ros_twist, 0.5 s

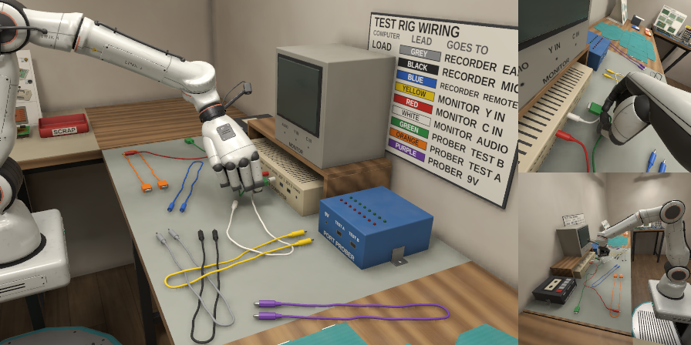R 628 -195 41, 26 4 -96, -3 -100 -5, 0, tips 24 55 155, 27 76 157, 9 62 97, -14 58 86, -31 57 78. Base. Camera 223 -1093 519, 39 83 -40, 90 -43 0

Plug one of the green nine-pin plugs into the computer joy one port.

twist: {linear: {x: 0.037, y: -0.007, z: -0.021}, angular: {x: 0.01, y: -0.01, z: -0.03}}
gripper: {position: 0.000}
thumb: {thumb_x: 0.000, thumb_y: 0.000, thumb_z: 0.000}
index: {index_x: 0.000, index_y: 0.000, index_z: 0.000}
middle: {middle_x: 0.000, middle_y: 0.000, middle_z: 0.000}
ring: {ring_x: 0.000, ring_y: 0.000, ring_z: 0.000}
little: {little_x: 0.000, little_y: 0.000, little_z: 0.000}
cmd_vel: {linear: {x: 0.000, y: 0.000}, angular: {z: 0.000}}
